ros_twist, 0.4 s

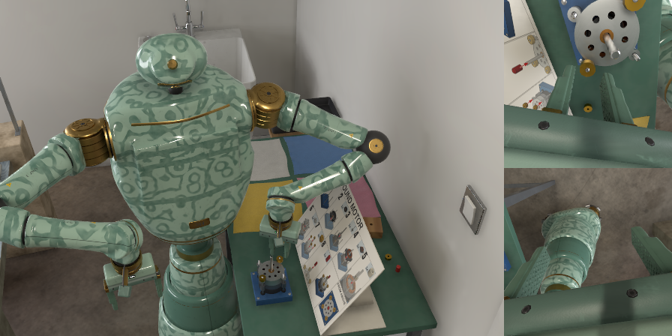R 354 -208 275, 0 1 -100, 1 -100 -1, 98. L 215 217 130, -1 -1 -100, -60 -80 1, 31. Base. Camera 1215 -180 1335, -74 23 -63, 32 95 -2

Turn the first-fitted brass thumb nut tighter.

right_twist: {linear: {x: 0.000, y: 0.000, z: 0.000}, angular: {x: 0.00, y: 0.00, z: 0.00}}
right_gripper: {position: 0.098}
left_twist: {linear: {x: 0.000, y: 0.003, z: -0.013}, angular: {x: 0.00, y: 0.00, z: 0.24}}
left_gripper: {position: 0.031}
cmd_vel: {linear: {x: 0.000, y: 0.000}, angular: {z: 0.000}}
